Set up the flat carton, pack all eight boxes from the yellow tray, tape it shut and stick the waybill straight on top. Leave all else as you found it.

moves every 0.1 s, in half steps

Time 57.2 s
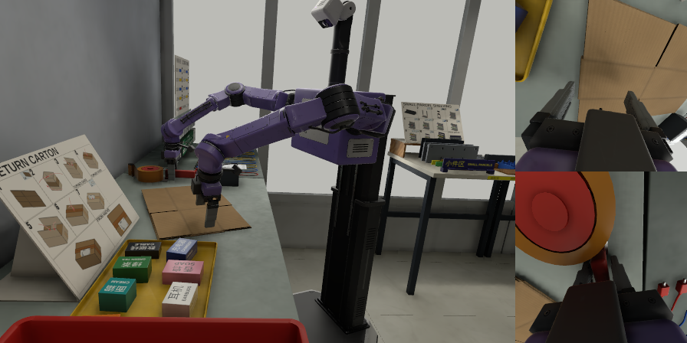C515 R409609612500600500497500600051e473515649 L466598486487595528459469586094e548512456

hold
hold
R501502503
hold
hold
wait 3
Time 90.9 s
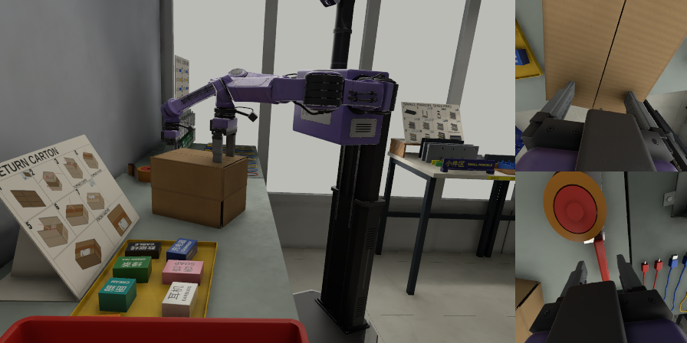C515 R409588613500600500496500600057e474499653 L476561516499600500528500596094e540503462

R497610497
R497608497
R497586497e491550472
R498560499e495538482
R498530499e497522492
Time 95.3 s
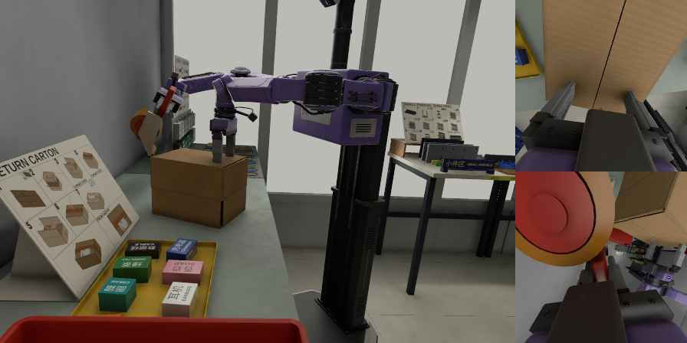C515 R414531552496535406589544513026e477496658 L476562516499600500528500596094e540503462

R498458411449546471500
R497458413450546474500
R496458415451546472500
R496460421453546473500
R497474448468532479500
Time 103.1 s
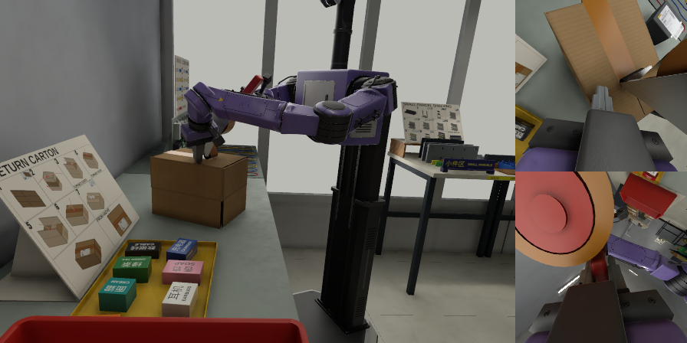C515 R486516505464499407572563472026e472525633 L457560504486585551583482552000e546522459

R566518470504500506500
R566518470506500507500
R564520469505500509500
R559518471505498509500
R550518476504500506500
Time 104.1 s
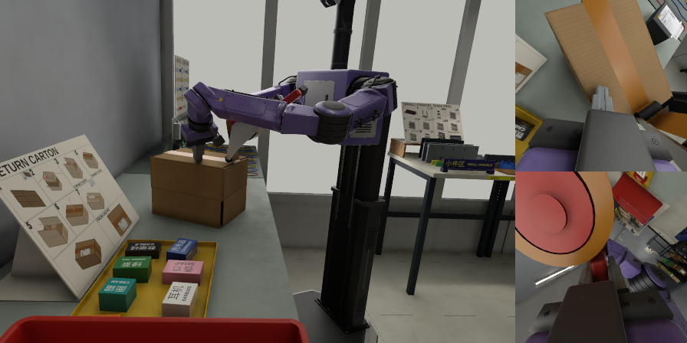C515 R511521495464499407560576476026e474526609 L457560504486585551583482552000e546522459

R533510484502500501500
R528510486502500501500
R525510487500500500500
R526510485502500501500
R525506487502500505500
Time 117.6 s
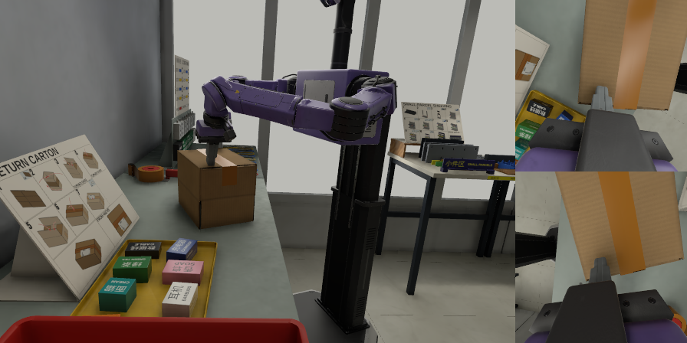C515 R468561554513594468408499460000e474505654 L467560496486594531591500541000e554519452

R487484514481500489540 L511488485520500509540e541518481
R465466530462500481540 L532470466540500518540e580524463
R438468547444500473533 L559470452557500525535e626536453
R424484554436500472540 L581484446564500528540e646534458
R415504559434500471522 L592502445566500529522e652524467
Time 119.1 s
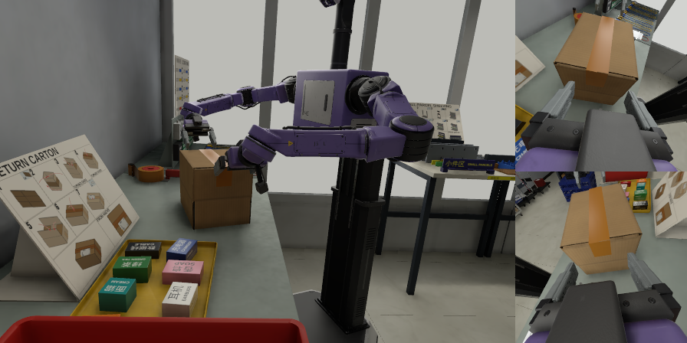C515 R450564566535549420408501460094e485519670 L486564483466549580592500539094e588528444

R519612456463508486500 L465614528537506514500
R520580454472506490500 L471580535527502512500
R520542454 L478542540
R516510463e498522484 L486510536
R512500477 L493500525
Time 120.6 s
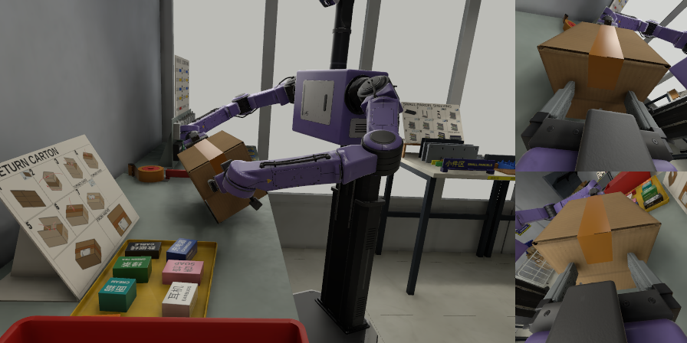C515 R455568556547523415418547468094e482526662 L481568492475523594582453533094e576537449

R510496491511508441500 L503494517533490449500
R510500491511508441500 L502500516532490448500
R510504491513510442500e500516491 L502506516532488448500
R510510491514510443500e501520492 L502510516529488449500
R509512489514510443500 L502514514529488449500
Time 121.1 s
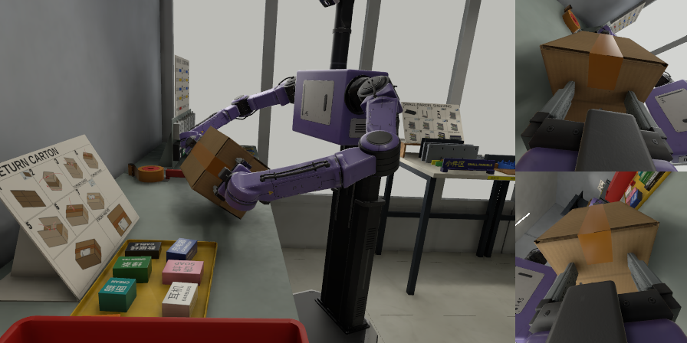C515 R456569556548509413445581478094e482529660 L482568493474509596555420523094e576538450

R509514489516510444500 L500514515527488449500
R509516489516510444500 L498516514528486447500e510510502
R507516490518510445500 L498516514526486446500e513510501
R507516490520512445500 L498518514525486448500
R507514490520512445500 L499516513524486447500
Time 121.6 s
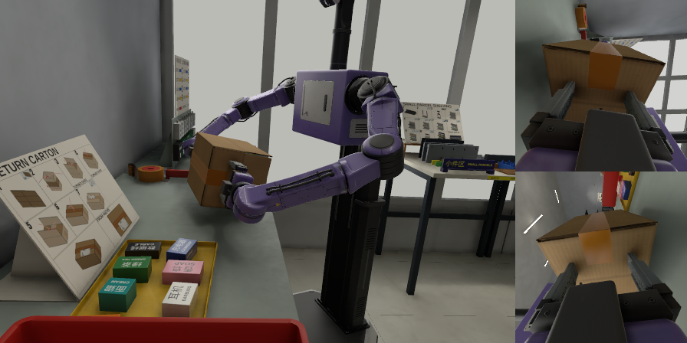C515 R456572556542501409482598493094e482531660 L482572494465501594518402508094e578539450

R505514489522512446500 L499516513524486447500
R505512489522510446500 L496512509522486446500
R502510490524510447500 L494510508522486446500
R500508489524510447500 L494508508520486445500
R498504490526512446500 L493506510519486443500
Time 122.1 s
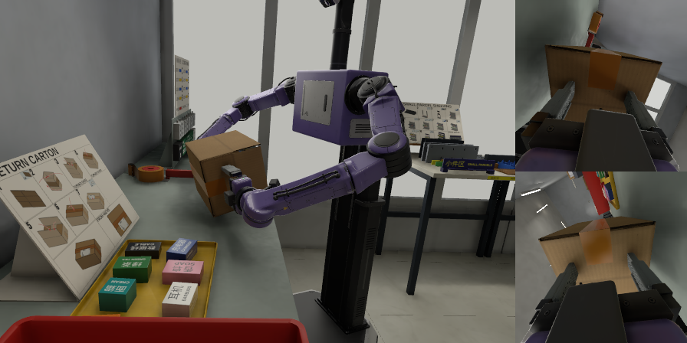C515 R456575556534501406518598508094e483529662 L482575494456501590482402492094e582537448

R500504491527512449500 L493506510518486445500
R499502488529512449500 L492504508516486444500e510484491
R499502488529510449500 L492504508516488444500
R495502487529510449500 L490502507514488443500
R494504489531510450500 L490504509514490443500
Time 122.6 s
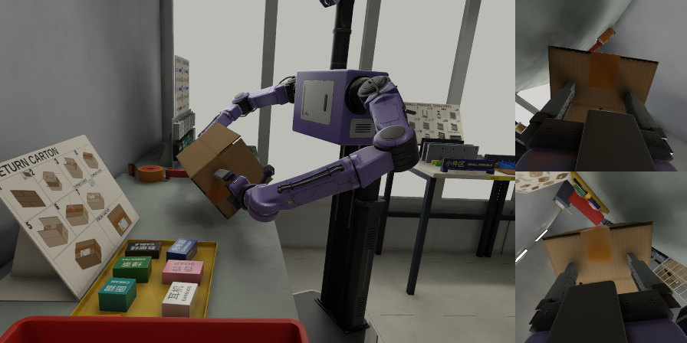C515 R454577555528510405555580524094e482525663 L481576493449509586445420476094e584533446

R494506489533508451500e490482493 L489508506513490442500
R495508487533508451500 L489512506513490442500
R495516487533506451500 L490518507513492442500
R495522487535506452500 L490522507513494440500
R495530487533504449500 L489530506515496441500
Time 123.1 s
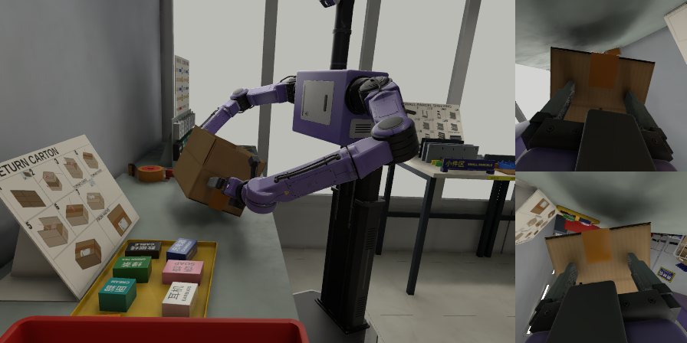C515 R452579555528523407581546536094e479520661 L479579492450523583419453464094e581528445

R495536487532504448500 L487536505515498441500
R498542486527502449500 L487542505518500445500
R498544486524502451500 L488544508520500450500e445516520
R499544487515500465500 L491542509515500465500e461524520
R503538488508500482500 L495538511
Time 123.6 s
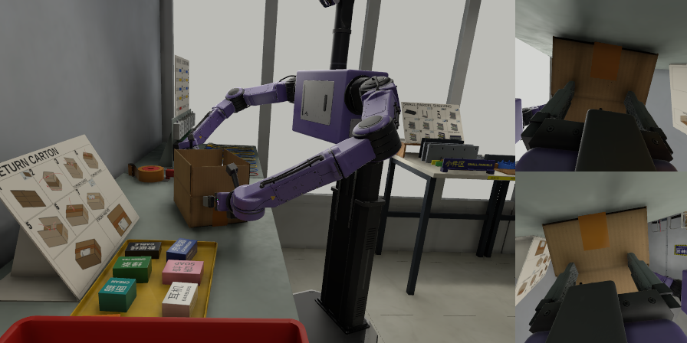C515 R450588554538530413591502540094e475521651 L477588491461530587409497460094e571529447

R507526490 L495524511
hold
R507514490
hold
hold
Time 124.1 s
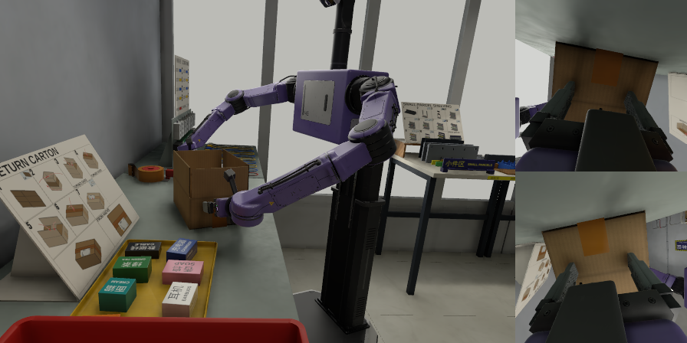C515 R450591554539529413592500540094e475523649 L477591491461530587409499460094e570531448

R491476520501496507500 L509470480493506501500
R479446548499490517500 L521438452485514504500
R469414561495480537500 L528412438471528511500
R477406556491470551500 L527406449460542515500
R481404542488462561500e510450533 L521404463452550518500
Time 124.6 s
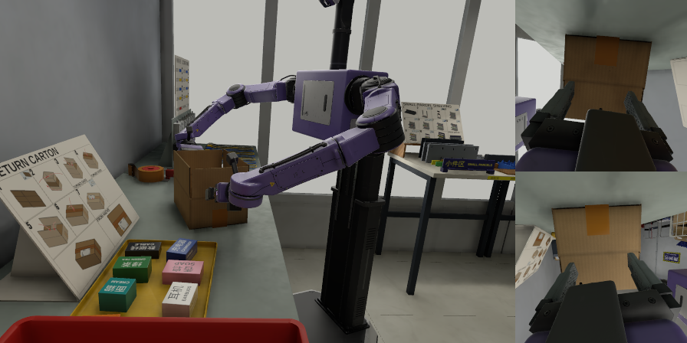C515 R446582561541533415588512547094e476515656 L481581484469538587405492469094e572521445

R481406538488460562500e510458531 L516406463450554519500e487436494
R481410538488460562500 L516410463448554518500e486440496
R485412539486462562496 L521412463448554518500
R495418541486462562500 L531420465448554518500
R504428545486462562478 L541430468448554518500
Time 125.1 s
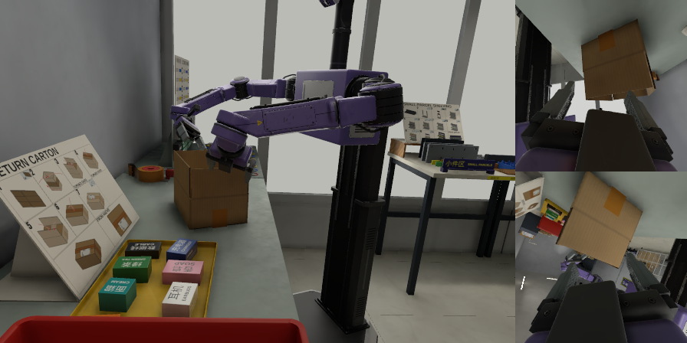C515 R442560571545547424551556565090e479506663 L485560476495570572405474519094e570508444

R515442550488460562500 L551444468448554518500
R524454554488460562477 L560456468448554518500
R535464559488460561500 L572468471448554518500e551474490
R542472563487462560478 L580478472448554518500e567486488
R549476563487462560500 L586482475448554518500
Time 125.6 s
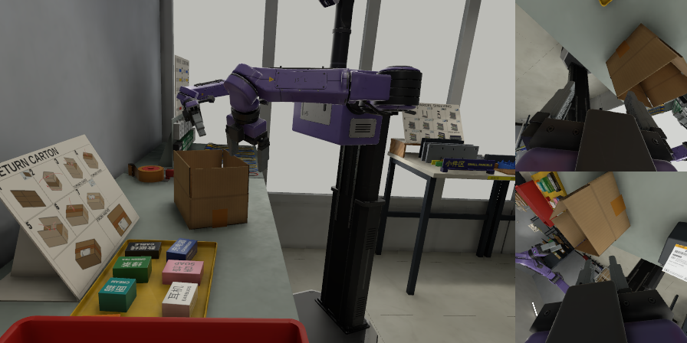C515 R447550581541560431505574567030e488502675 L497551470506590543423476560094e579500442

R550480564486462562477 L588484475450554519500
R549480563488462562500 L585484476450552519500
R546480560487464558500 L580484477451550517500
R531486542493474541500 L556488483465534511500
L528492491
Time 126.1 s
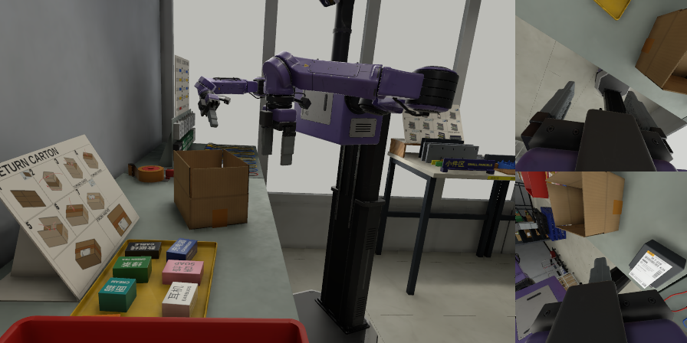C515 R458545596529570435450569553000e504505688 L516548465500600502457498590094e596500441

hold
hold
L496502498500502500500
hold
L504498502
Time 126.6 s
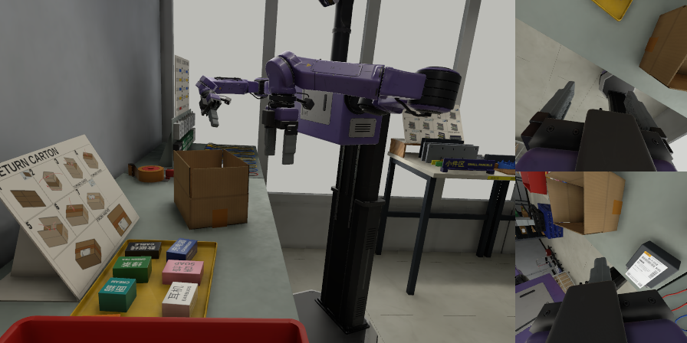C515 R458545596529571435448568552000e505505688 L516548464500600500460500591094e597500441

hold
hold
R500500500
R502498501
hold
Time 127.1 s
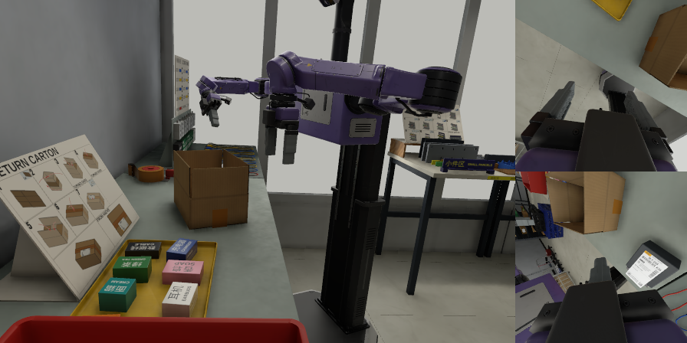C515 R458545597529571435448568552000e505505688 L517548464500600500460500592094e597500441

hold
hold
hold
hold
B500500506
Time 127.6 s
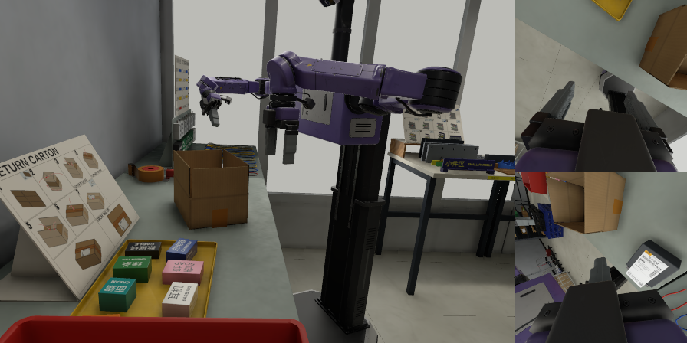C515 R458545597529571435448568552000e505505688 L517547464499600500460500592094e597500441

B500500516
B500500530
R499500497500498500500 L503500497 B500500542
R500500496 B500500553
L504500497500498500500 B500500562
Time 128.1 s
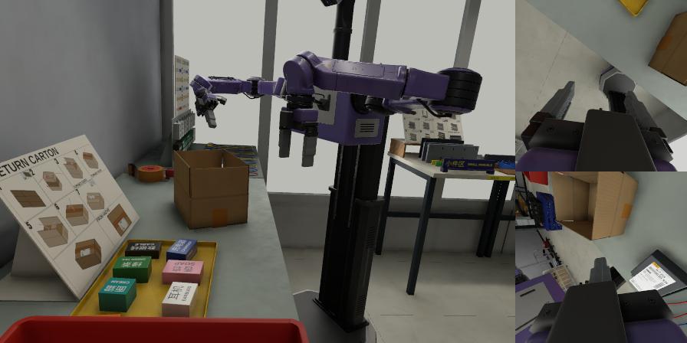C515 R457545586534571438444568547000e493505679 L527547459500600500452500588094e612500443

B500500570
B500500577
R501498498 B500500582
L501500498 B500500586
B500500586
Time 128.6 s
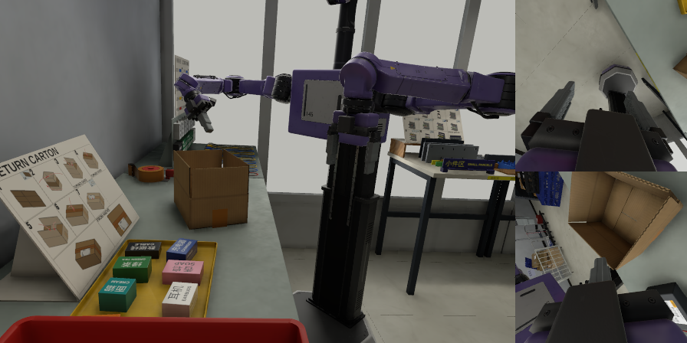C515 R459545550551571451433568529000e469505652 L562547448500600500429500570094e646500456

B500500585
L501500502 B500500582
B500500578
B500500571
B500500562
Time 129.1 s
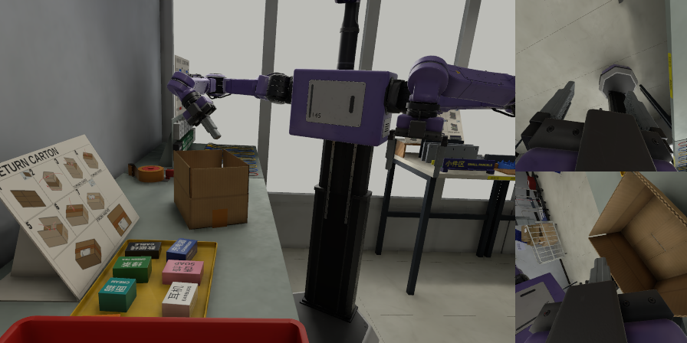C515 R470545520561571465428568511000e453505618 L595547447500600500413500550094e677500477

B500500553
R499500503 L498500501 B500500542
B500500530
R497500503 L496500500 B500500517
R497500503 B502500506
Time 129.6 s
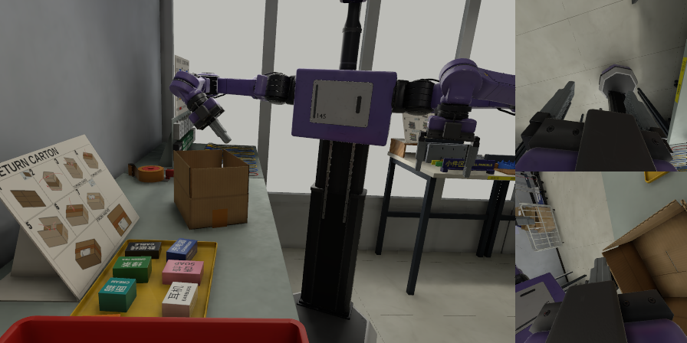C515 R480545503566571475427568500000e448505601 L615548451500600500407500536094e689500491

B511500500
B525500499
B540500499
L496504489502502499500 B551500499
B560500499
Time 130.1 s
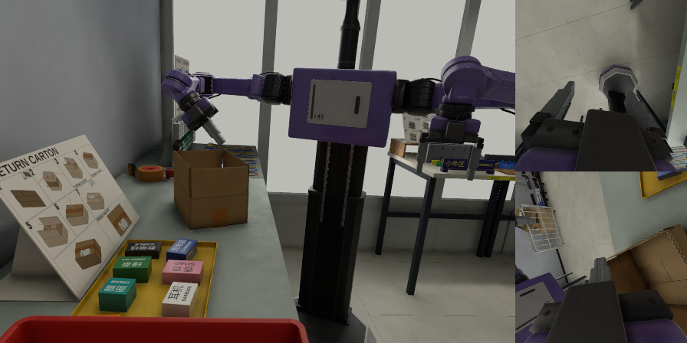C515 R477545494566571474427568499000e444505588 L611547441500600499407500536094e684500478

B566500499
R498500501 L500500500 B569500499
B567500499
B562500500
B554500500
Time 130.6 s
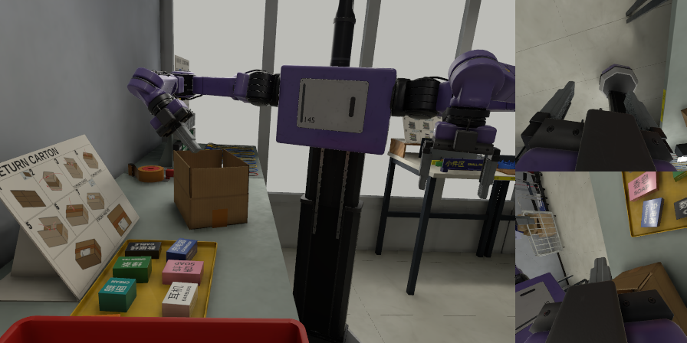C515 R463545460566571475427568500000e432505558 L598548407500600500407500537094e672500447

B543500500
B530500499
B515500499
B504500496
B499500490
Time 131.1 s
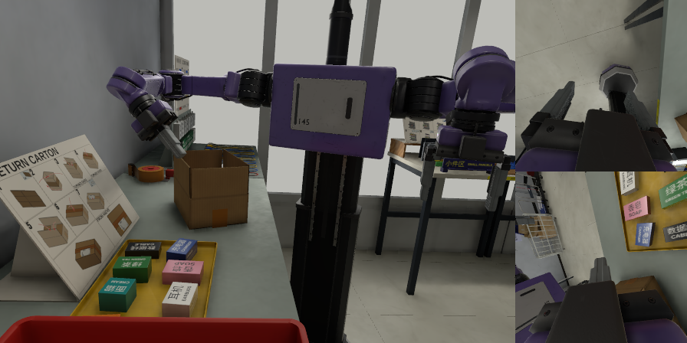C515 R458545448566571475427568500000e427505546 L593548394500600500407500537094e667500435

B499500480
B500500469
R497502497 L494502496 B500500459
R496502500500502500500 B500500450
B500500442
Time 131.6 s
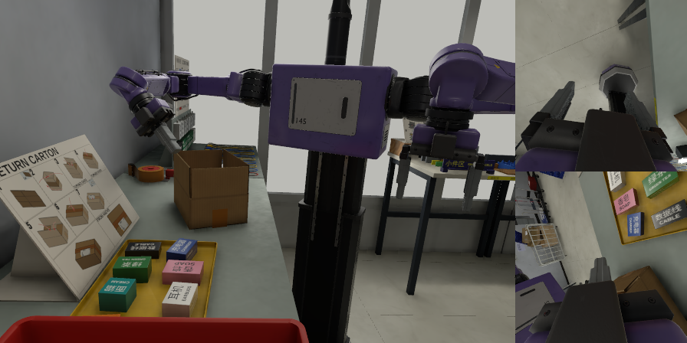C515 R452545458563571469427568507000e431505561 L581548392500600500411500545094e656499424

B500500435
B500500429
R500500500 B500500423
L497500500 B500500418
B500500414
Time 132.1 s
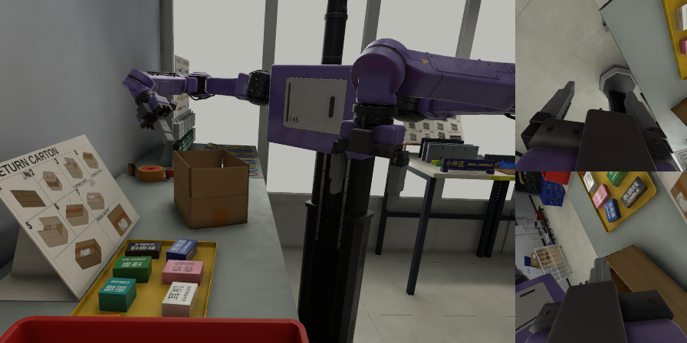C515 R439545490552571453432568526000e445505592 L546548392500600500426500567094e629499403

R500500503 L499498501 B500500412
B500500410
B500500409
B500500410
B500500413
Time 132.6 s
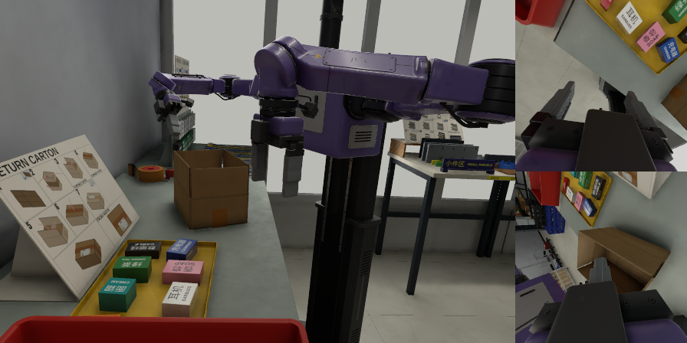C515 R435545528535571439443568546000e472505624 L507547403500600500450500587094e590499388

B500500416
B500500420
B500500425
B500500431
B500500438
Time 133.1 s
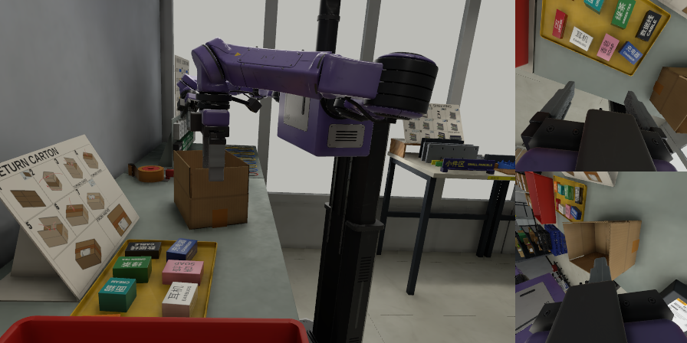C515 R442545562518571432457568559000e503505644 L478547422500600500475500597094e553499385

B500500446
R500500498 L502500498 B500500455
B500500464
B500500474
R500498496 B500500484
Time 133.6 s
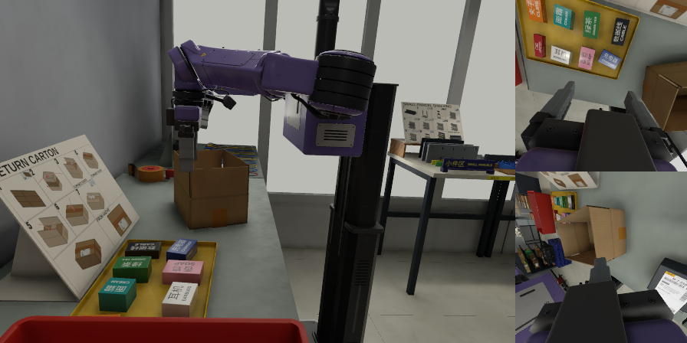C515 R449545578508571430466568565000e522505652 L465547434500600500489500599094e533499388

R498498496 L502500496
hold
hold
L500500500
hold
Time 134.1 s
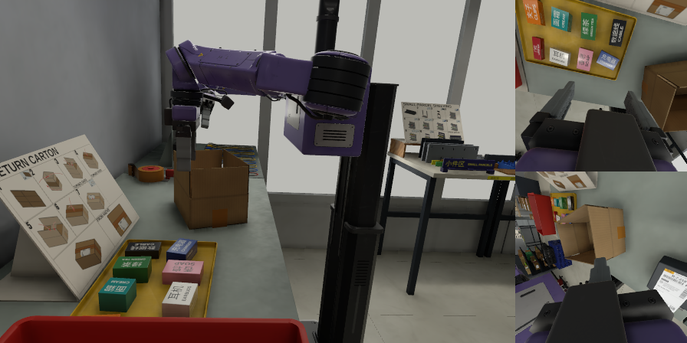C515 R450545580507571430467568565000e523505652 L463547436500600500491500600094e532500388

hold
hold
hold
L508554479500504500491
L518608460500508500486
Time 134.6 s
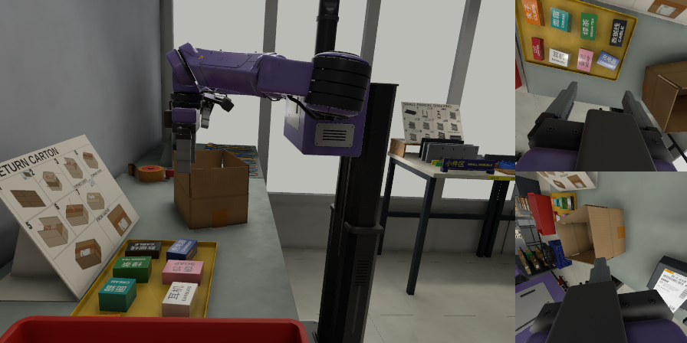C515 R450545580507571430467568565000e523505652 L464552434500600500492500600080e533500388

L526652440500510498500
L529656434500510500500
L529656432500508500500
L528646436500506502500
L520602456500504502500
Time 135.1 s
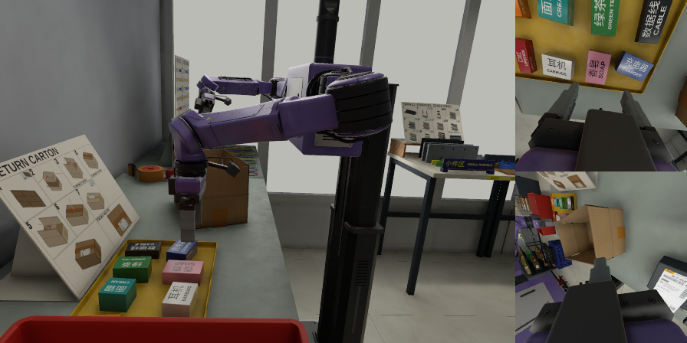C515 R450545580507571430467568565000e523505652 L469582422501600500498500600080e542507386

L512552475
hold
hold
hold
L498530502
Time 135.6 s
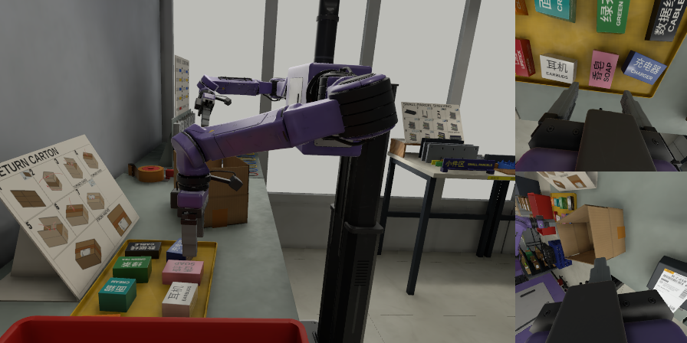C515 R450545580507571430467568565000e523505652 L471589419500600500499500600080e543508386

L498560502
L498584500
L498584500
L498570500
L500550500e479516506
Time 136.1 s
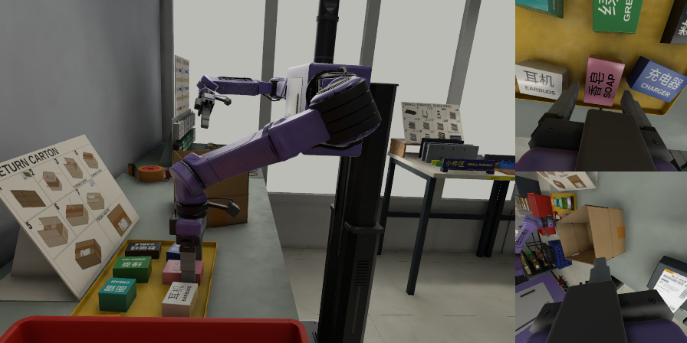C515 R449545580507571430467568565000e523505652 L470605419500600500499500600080e537510387

L502528500e496512502
hold
hold
hold
hold
L500500500500500500464
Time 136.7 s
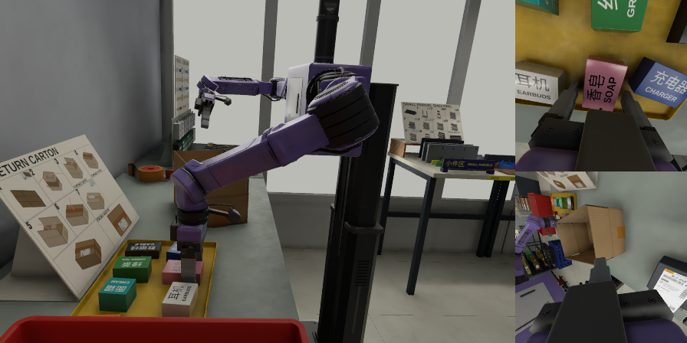C515 R450545580507571430467568565000e523505652 L470607419500600500499500600080e536512387

hold
hold
hold
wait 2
L499446506500498500500
L498394518500496500500
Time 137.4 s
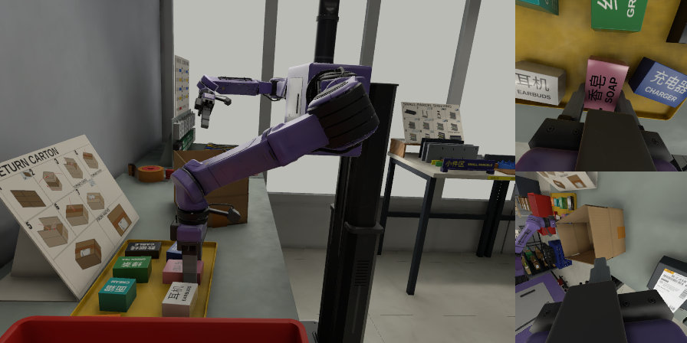C515 R449545580507571430467568565000e523505652 L470606419500600500498500600053e537511387

L493358550500492500500
L494366582500488498500
L489378607500484498500
L486386619500482498500
L486390627500480500500e422476519
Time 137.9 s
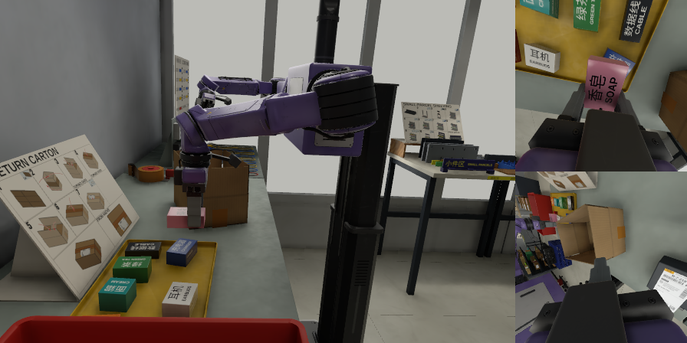C515 R450545580507571430467568565000e523505652 L468578436500600500489500599053e535506387

L487396631500480500500e409464529
L489404638500480500500e395460542
L488418642500480500500e388448555
L487440649500480500500e380452573
L485460657502482500500e381452587
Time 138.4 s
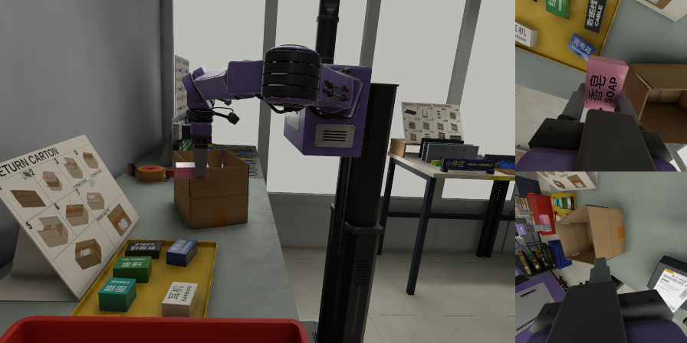C515 R450545580507571430467568565000e523506652 L466558466500600499474501597053e512497397

L484478663502482500500e381462605
L486488667502482500500e390466616
L486494667502482500500e399474631
L486494659502484502500e417478631
L491496614502488502500
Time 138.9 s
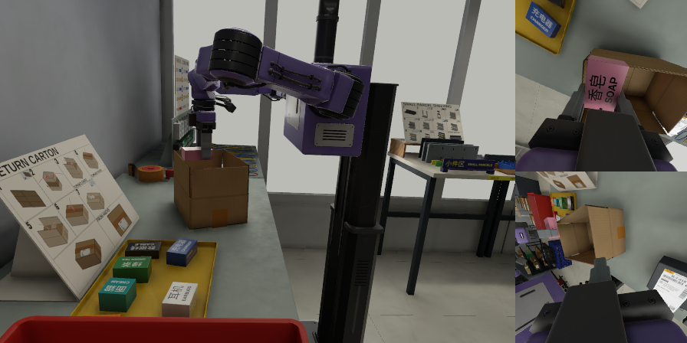C515 R449545580507571430467568565000e523505652 L463555497501600499462501593053e489489423

hold
L501498514
hold
hold
hold
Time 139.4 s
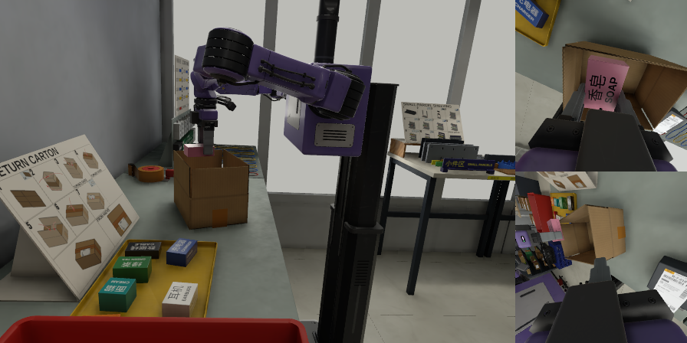C515 R450545579507571430467568565000e523505652 L462555508500600500459500591053e486488429

hold
L498500502
L498500502
hold
hold
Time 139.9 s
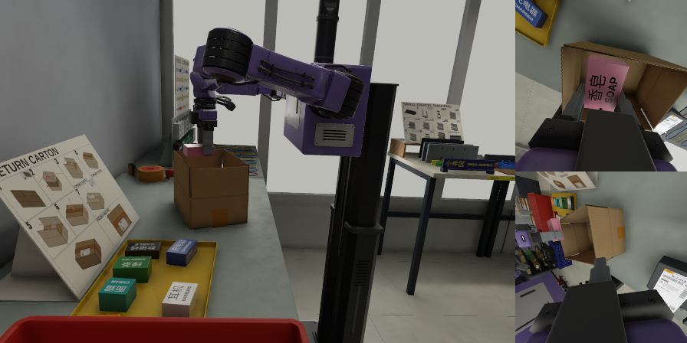C515 R450545580507571430467568565000e523505652 L462555509500600500459500591053e485488429

hold
hold
L502546500
L502592498e488554503
L502632496e483580506
